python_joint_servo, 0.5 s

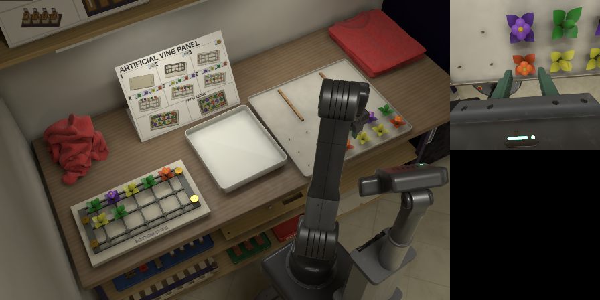R joints 46 32 92 0 55 -40, 334 -375 74, 1 0 -100, -11 -99 0, 44. Torso joints 411. Base. Camera -438 561 1520, 53 -30 -79, -55 -84 -5
arm.servo_j([0.799, 0.566, 1.601, 0.002, 0.968, -0.689])
arm.gripper.move(0.044)
torso.move(0.411)
base.move(0.000, 0.000, 0.000)

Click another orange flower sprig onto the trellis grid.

arm.servo_j([0.795, 0.617, 1.627, 0.002, 0.891, -0.686])
